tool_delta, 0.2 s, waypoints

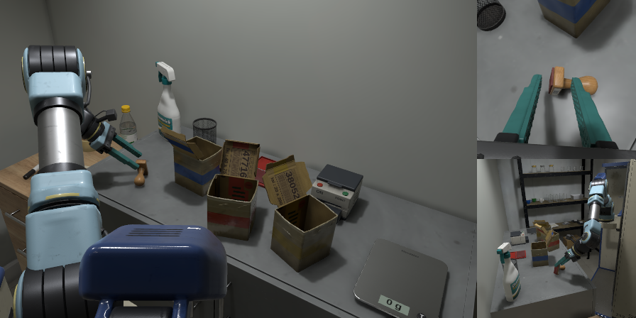R -281 630 1009, 67 72 20, 1 26 -97, 38. Camera 696, 2 52 85, 100 -4 0

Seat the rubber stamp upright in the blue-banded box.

R506504483486496513510
